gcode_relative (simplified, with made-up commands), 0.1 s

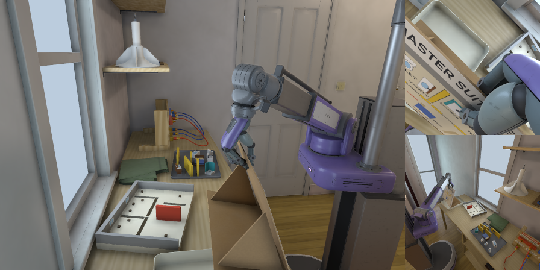R 453 478 1186, -50 -13 -85, 83 20 -52, 0, tips 15 40 122, 20 54 121, 4 53 123, -12 51 119, -27 57 108. Base. Camera 522 1126 1471, 8 -95 -30, -100 -9 1

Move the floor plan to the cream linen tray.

G91 G1 X-3.0 Y20.2 Z-4.1 A0.0 B0.0 C0.0 S0.4
